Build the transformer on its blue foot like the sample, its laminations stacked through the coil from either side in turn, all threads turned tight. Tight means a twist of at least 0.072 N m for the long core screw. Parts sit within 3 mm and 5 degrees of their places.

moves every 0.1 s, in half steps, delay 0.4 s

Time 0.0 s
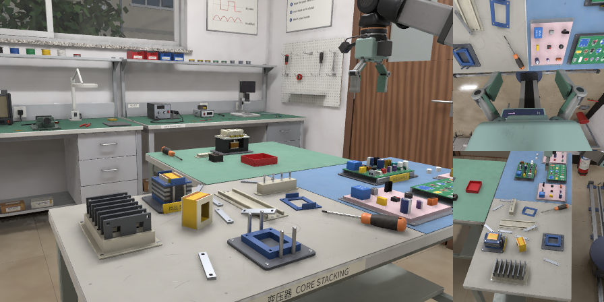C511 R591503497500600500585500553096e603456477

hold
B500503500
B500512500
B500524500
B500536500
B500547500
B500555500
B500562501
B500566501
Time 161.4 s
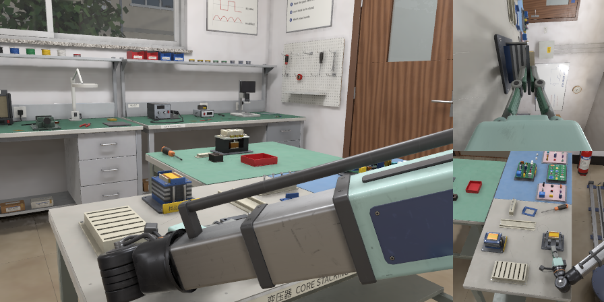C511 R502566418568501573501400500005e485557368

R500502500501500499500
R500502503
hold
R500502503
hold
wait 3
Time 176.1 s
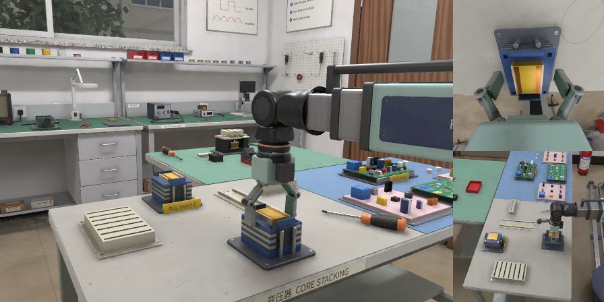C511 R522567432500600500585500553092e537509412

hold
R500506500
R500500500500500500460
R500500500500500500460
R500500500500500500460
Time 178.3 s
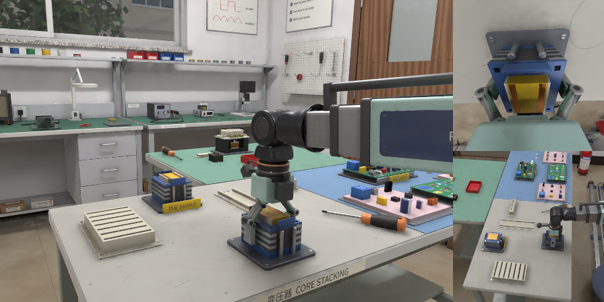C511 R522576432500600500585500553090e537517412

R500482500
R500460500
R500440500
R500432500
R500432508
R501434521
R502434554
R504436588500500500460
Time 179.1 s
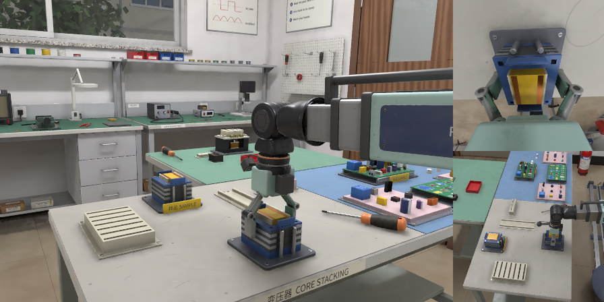C511 R522571432500600500585500553090e537513412

R506444625500500500460
R507454649500500500460
R509466661
R508476670500500500460
R510486671501500499466
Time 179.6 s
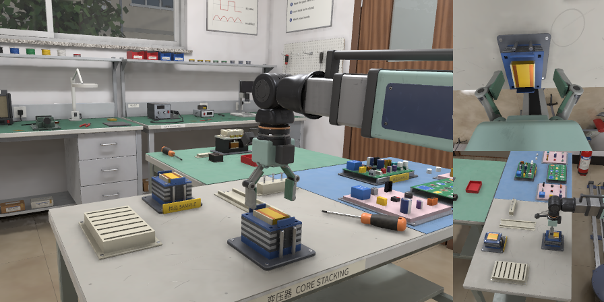C511 R522557438500600500585500553090e537502418

R508494673
R510502671
R510510671500500500500
R510518671
R508526670
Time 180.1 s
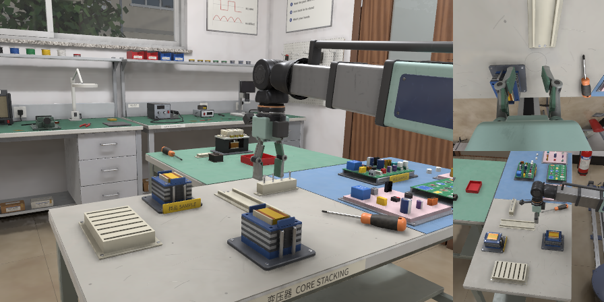C511 R524550470499600500585501553050e536496448

R507532660
R507536646
R506534616
R506528586
R502520551
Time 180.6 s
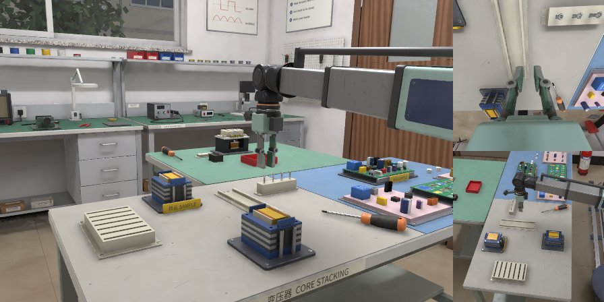C511 R526552504500600499585501553020e536497482

hold
hold
hold
hold
hold
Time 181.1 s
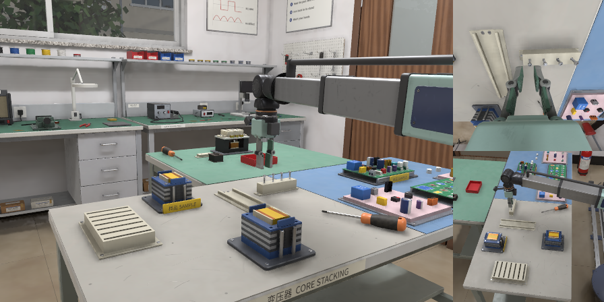C511 R528558527500600499585501553020e537502504

hold
R500512500
R499526499
R499536499
R499534499
R500524500
hold
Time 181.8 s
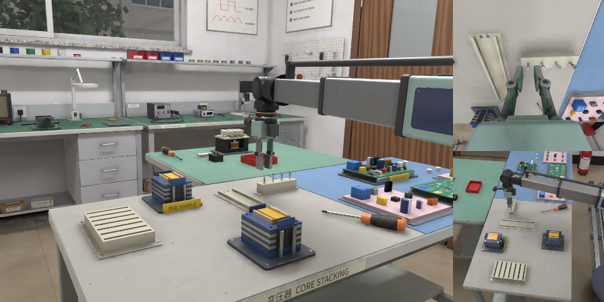C511 R528560528500600500585500553020e537503505

hold
R500502500500500500480
hold
hold
hold
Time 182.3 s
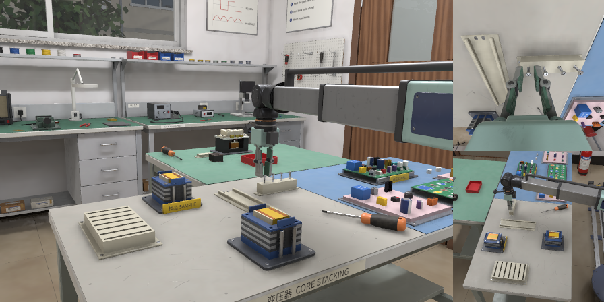C511 R528565528500600500585500553020e536508504

hold
hold
R500482500
R500466500
R500450500
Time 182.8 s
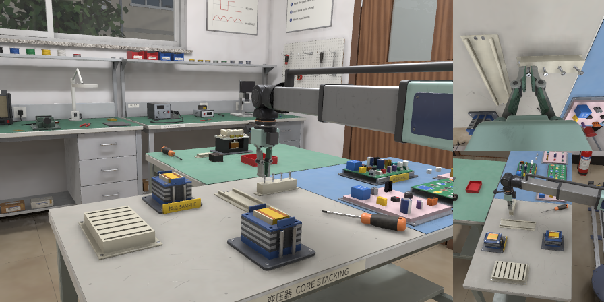C511 R528565528500600500585500553007e536508504

R499446499
R497450491500496500500
R496456482500492500500
R495464463500484500500
R490466446500474500500
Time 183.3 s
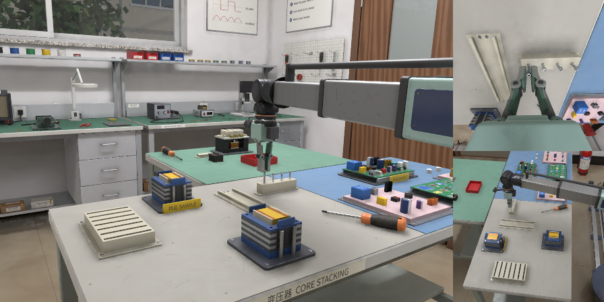C511 R528560528500600500585500553007e536505504

R486468425500460500500
R480470405500450500500
R478472382500440500500
R475472365500432500500
R471472352500428500500
